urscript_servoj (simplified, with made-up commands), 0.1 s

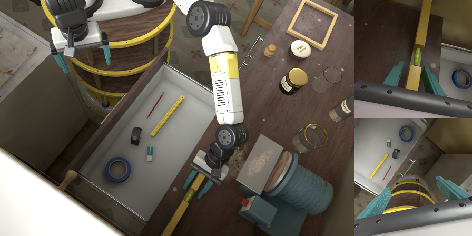R joints -7 5 0 109 -10 67 10, 489 -154 485, 0 0 -100, 0 -100 0, 110. L joints 10 72 18 43 6 46 -62, 898 79 236, 38 -45 -81, -76 -65 0, 46. Camera 966 -109 1201, -32 20 -93, 30 95 11
right: servoj([-0.1147, 0.0940, -0.0024, 1.9065, -0.1732, 1.1629, 0.1822])
right: rq_move(0)
left: servoj([0.1659, 1.2486, 0.3088, 0.7491, 0.1031, 0.7942, -1.0808])
left: rq_move(148)

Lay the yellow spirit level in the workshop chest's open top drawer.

left: servoj([0.1664, 1.2471, 0.3105, 0.7542, 0.1037, 0.7876, -1.0828])
left: rq_move(239)
